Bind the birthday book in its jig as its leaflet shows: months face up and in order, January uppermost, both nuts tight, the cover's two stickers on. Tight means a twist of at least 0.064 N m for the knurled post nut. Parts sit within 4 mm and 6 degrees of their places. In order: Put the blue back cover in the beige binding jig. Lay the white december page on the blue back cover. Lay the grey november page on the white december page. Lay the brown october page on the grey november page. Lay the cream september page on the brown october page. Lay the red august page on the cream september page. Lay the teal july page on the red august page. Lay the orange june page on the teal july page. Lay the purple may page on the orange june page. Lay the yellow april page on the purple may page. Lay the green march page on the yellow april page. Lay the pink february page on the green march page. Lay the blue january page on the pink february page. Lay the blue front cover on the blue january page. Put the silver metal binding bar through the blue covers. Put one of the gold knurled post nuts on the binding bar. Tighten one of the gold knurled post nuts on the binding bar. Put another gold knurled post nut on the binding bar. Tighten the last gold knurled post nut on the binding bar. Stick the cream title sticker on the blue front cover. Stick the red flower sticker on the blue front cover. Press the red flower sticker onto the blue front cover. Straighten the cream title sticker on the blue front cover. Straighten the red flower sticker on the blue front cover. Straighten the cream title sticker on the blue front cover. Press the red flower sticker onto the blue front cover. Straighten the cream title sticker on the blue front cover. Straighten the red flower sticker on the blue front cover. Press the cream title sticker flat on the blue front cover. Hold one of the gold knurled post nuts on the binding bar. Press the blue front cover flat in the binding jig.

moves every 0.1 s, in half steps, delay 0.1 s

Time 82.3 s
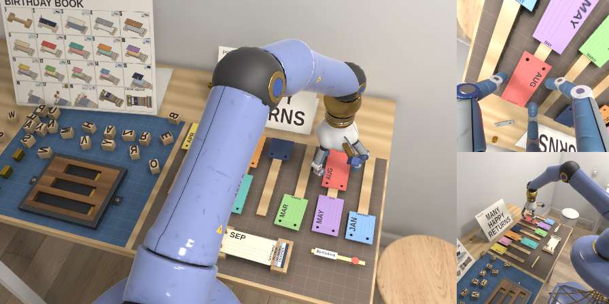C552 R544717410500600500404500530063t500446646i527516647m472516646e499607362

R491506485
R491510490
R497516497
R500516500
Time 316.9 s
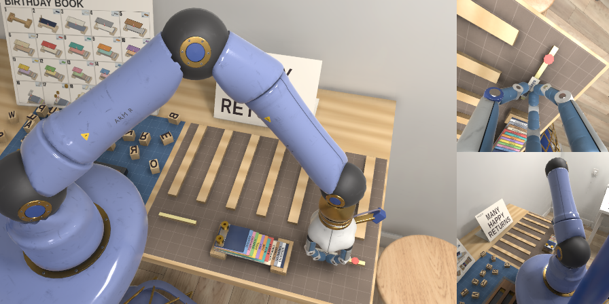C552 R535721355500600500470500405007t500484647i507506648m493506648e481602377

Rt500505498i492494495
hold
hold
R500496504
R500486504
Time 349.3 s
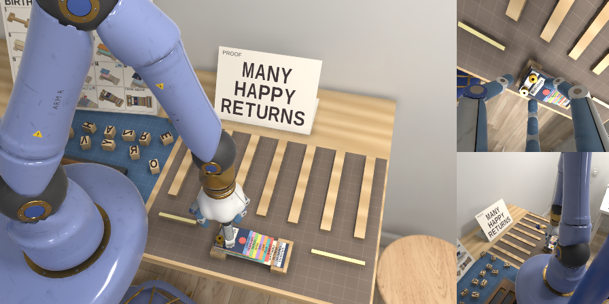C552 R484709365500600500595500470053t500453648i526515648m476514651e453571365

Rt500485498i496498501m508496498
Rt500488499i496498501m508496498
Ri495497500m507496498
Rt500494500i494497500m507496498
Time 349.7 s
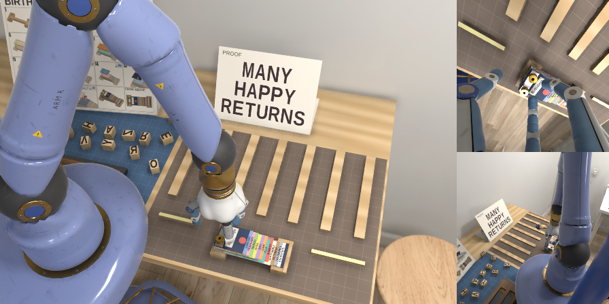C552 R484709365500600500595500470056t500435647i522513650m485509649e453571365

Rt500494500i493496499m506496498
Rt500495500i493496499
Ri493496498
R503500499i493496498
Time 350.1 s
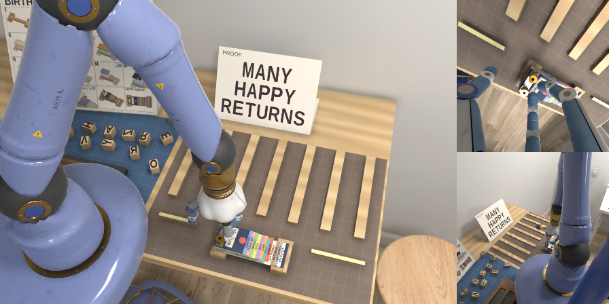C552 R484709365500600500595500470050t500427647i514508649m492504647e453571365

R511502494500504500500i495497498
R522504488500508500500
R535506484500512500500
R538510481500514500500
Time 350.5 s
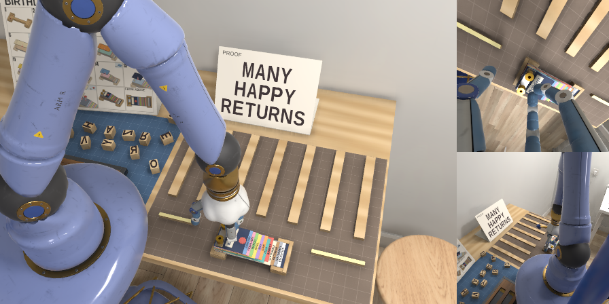C552 R486709364500600500595500468045t500426647i508505647m493504647e455571365

R530516484500514500500
R519520490500510500500
R508516497
R502508501
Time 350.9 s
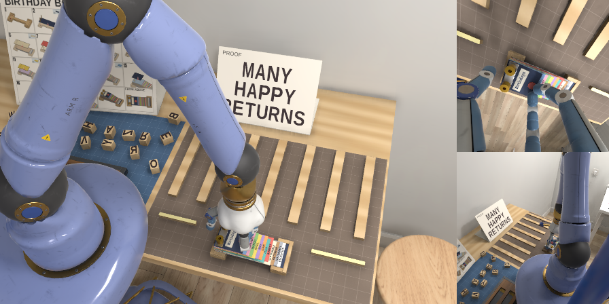C552 R493713361500600500591500458045t500426647i508505647m493504647e461575364

R499504502
R497502501
R497502501
R497502503i499499500
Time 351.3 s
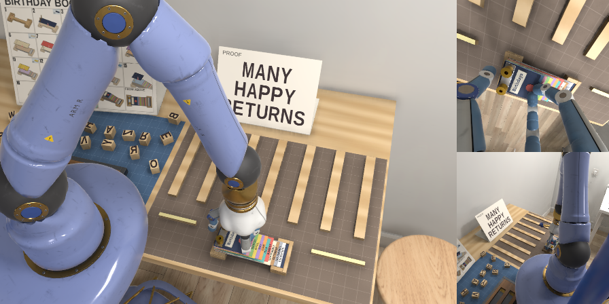C552 R493714361500600500591500458045t500426647i507504647m493504647e462576364

Rm501501500
Ri499498500
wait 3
R497502501m501500500
R497500503i500499500
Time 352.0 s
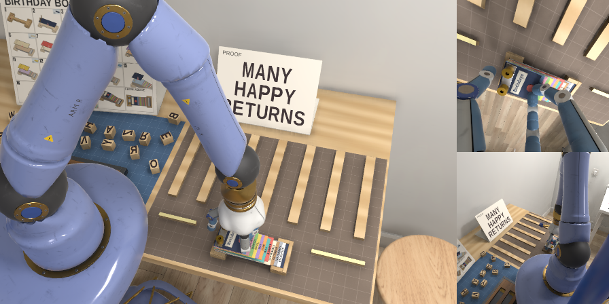C552 R493714361500600500591500458044t500426647i507504647m493504647e462576364

hold
R495502502i501499499
R497502503i500500499
R497500503i500500499
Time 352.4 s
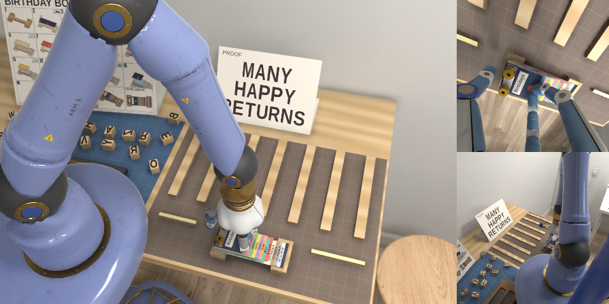C552 R492714361500600500591500458045t500426647i508504647m493504647e462576365

R497500503
Ri499500500m501498499
Ri498500500m501497498
Rm502495498
Rm502494498
Ri497499500m503493498
Rm504492497
Ri496499499m505493496
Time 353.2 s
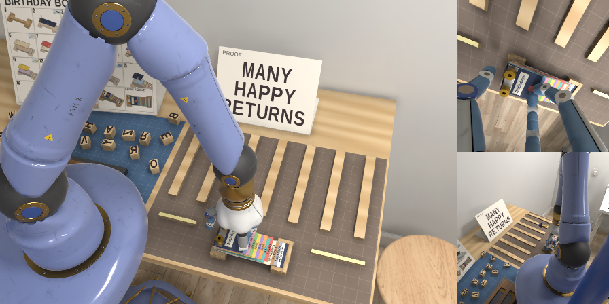C552 R492714362500600500591500458045t500426647i507504647m491503647e461576365

Ri496499498m507494496
R500500500i496499497m509495495
R501496498
R502492496
R502484494500490500500i500501500m499504501
R502478494500476500500m498505502
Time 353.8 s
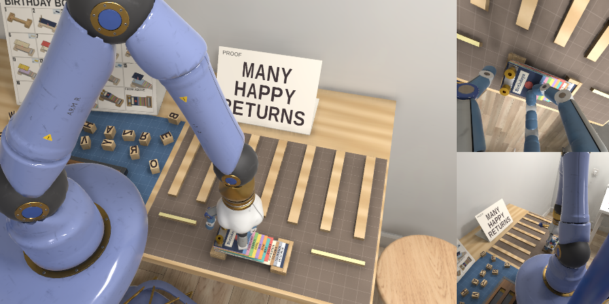C552 R492713361500600500591500458042t500426647i507503646m495499645e461575365

R500478496500478500500
R499482497500490500500
R500488500
hold
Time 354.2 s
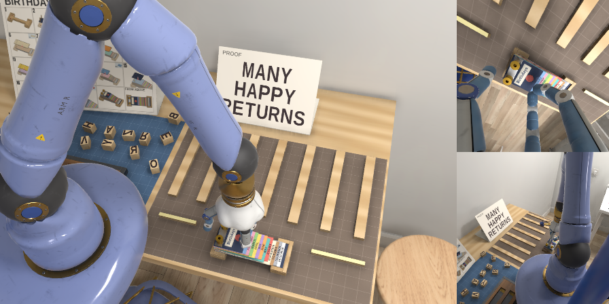C552 R492708360500600500596500470045t500426647i507504647m493503647e457572363

hold
Rt500504500i504502500m496503500
Rt500518503
Rt500518503m496503500
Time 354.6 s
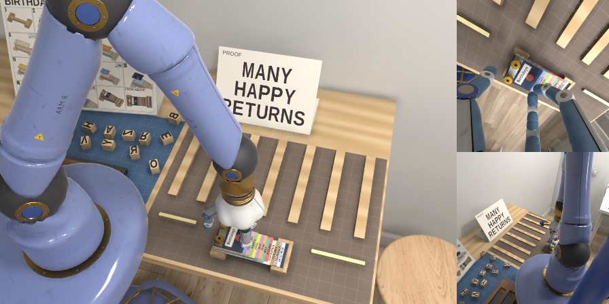C552 R492708361500600500595500470045t500429647i509505646m491505647e457572363

Rt500518501i502501500
Rt500516500
Rt500514500
Rt500511501
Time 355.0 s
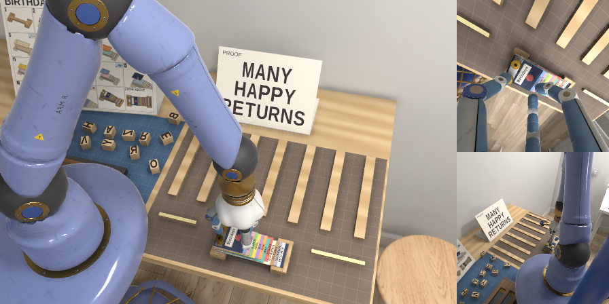C552 R492708361500600500595500470035t500450650i511507646m488507647e457572363

Rt500511500
Rt500511500
Rt500511499
Rt500511499
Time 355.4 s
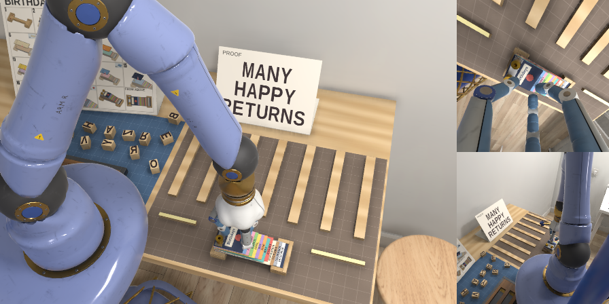C552 R492708361500600500595500470024t500467650i512507646m488507647e457572363

Rt500511499
Rt500511499
Rt500511498
Rt500509498
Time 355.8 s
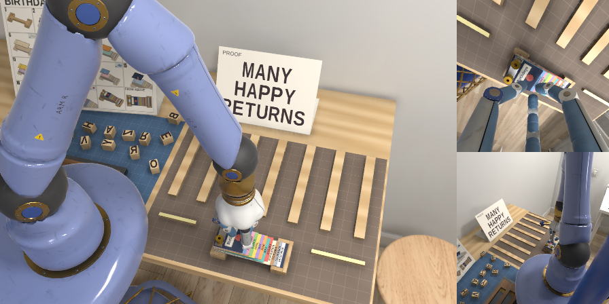C552 R492708361500600500595500470016t500480649i512507646m488507647e457572363

hold
hold
R497500501500512500500
R497502501500528500500
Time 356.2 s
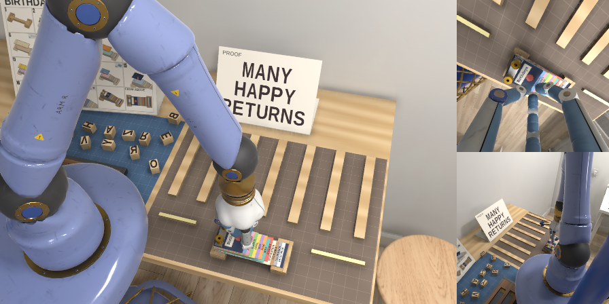C552 R492708361500600500595500469010t500488647i512507646m488507647e457572363

R495504502500546500500
R494504504500562500500
R494502504500570500500
R492502503500572500500
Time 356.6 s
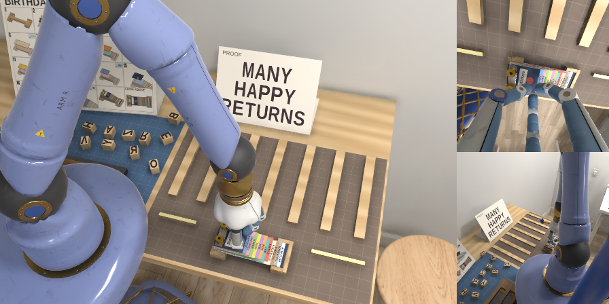C552 R491709361500600500576500435010t500488647i512507646m488507647e456573366

R492504503500572500500
R495504502498568499500
R497502503498550499500
R497502503500534500500
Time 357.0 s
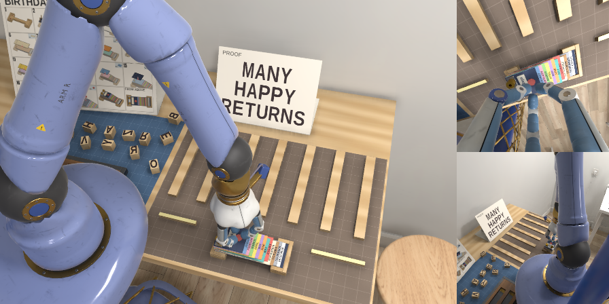C552 R490709362500600500533500406010t500488647i512507646m488507647e456573371

R497502501500518500500
hold
hold
hold
hold
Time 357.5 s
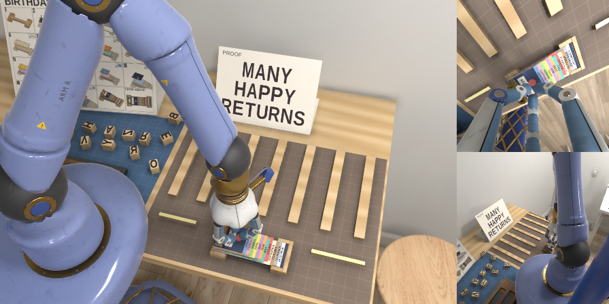C552 R490710362500600500522500402010t500488647i512507646m488507647e455574373

R503508503
R506518507
R505518504
R502512501
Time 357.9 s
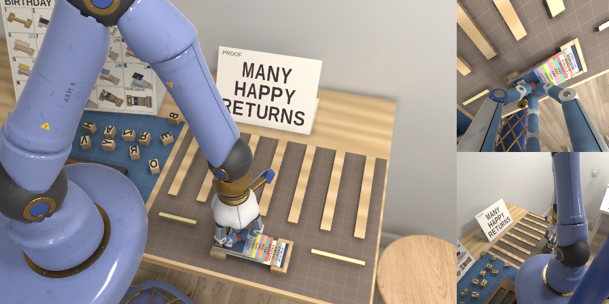C552 R490712363500600500522500402010t500488647i512507646m488507647e457575373

R500508500
R502506501
Rt500499500
R500504500m500499500
Rt500498500
Rt500498501m499499501
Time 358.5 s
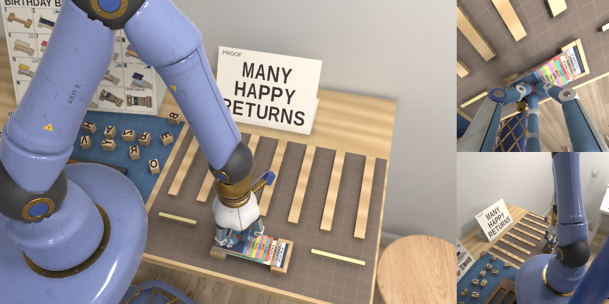C552 R490714363500600500522500402010t500488646i512507646m489507646e459576373

Rt500498501
hold
Rt500501500i499499500m501500500
Rt500504500i496498500m504498500
hold
Rt500504500i496498500m504498500
Rt500504500i496497500m504498500
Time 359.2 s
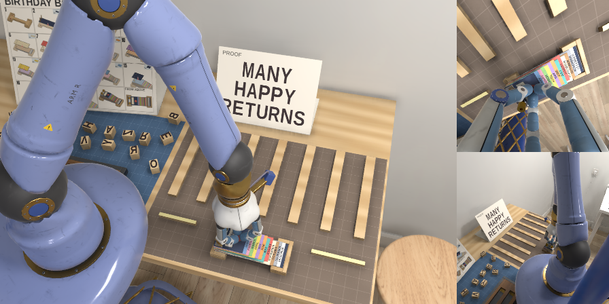C552 R490714363500600500522500402003t500492646i509505647m492505646e459576373

Rt500504500i497498500m504498500
Rt500501499i496498497m503498498
Rt500504497i492495494m506495495
R501502498
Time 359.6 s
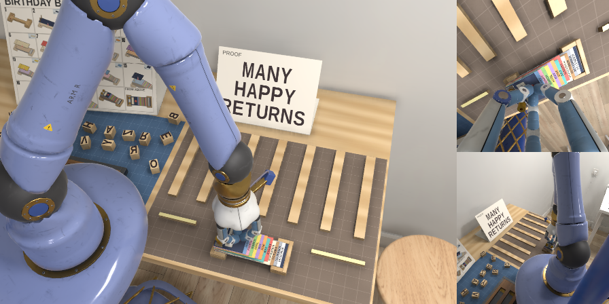C552 R490714363500600500522500402001t500493646i508505647m493505647e459576373

R501498498
R500494500i493496496
R499492502
R503494499
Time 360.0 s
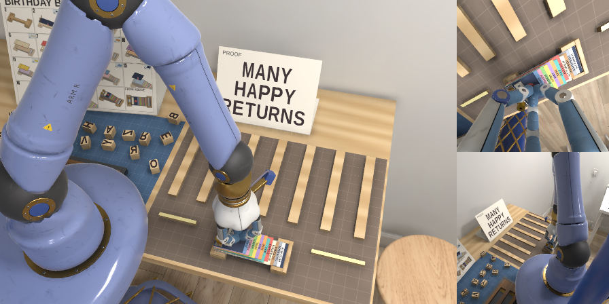C552 R490713363500600500522500402000t500493646i507504646m493504646e459576373

R503498497
R503500497
R503502497
R503502497
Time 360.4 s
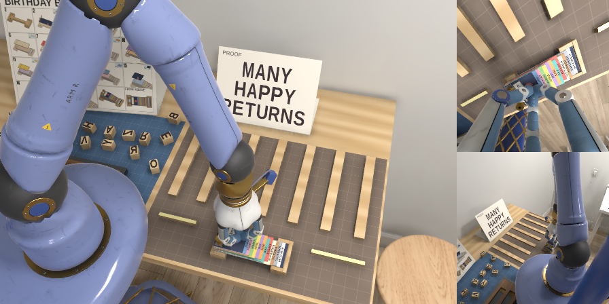C552 R491712363500600500522500402000t500493646i507504646m493504646e458576373

R503504499t500502499i495497498m504498498
R500504500i497498498m503498498
R500504500t500502499
Ri496498498
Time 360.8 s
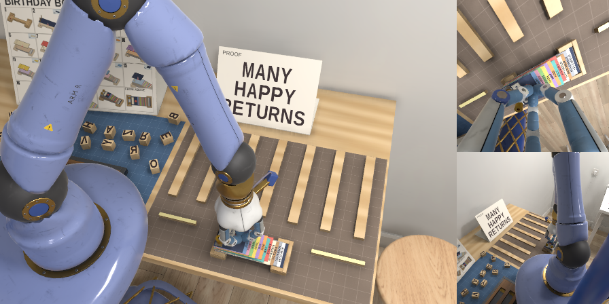C552 R491713362500600500522500402000t500493646i507504646m493504646e459577373

hold
R500500500
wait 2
R500498500
R500496500
R500496500
hold
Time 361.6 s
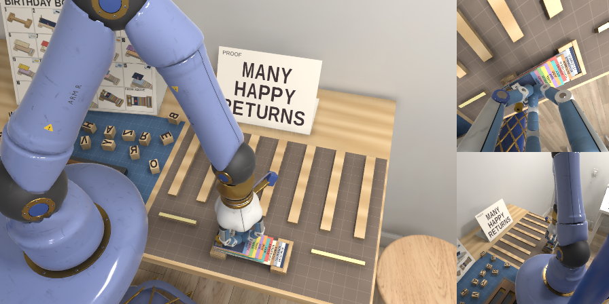C552 R492713362500600500522500402000t500493646i507504646m493504646e459576373

hold
Rt500498500i502501500m498501500
hold
Rt500498500m498501500
Rt500497500i502501500m498501500
Rm497501501
Rt500496501i502501500m497501501
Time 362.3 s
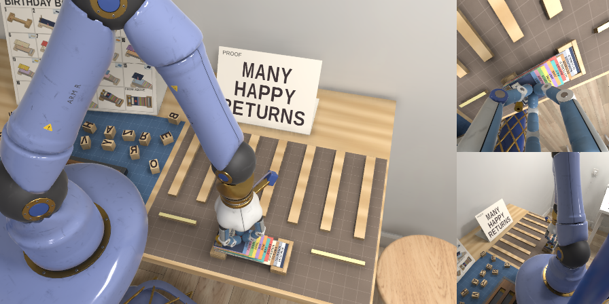C552 R492713362500600500522500402005t500490646i509505646m491505646e459576373

Ri502501501
Ri502501500m499501500
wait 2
R500494500
R498488499
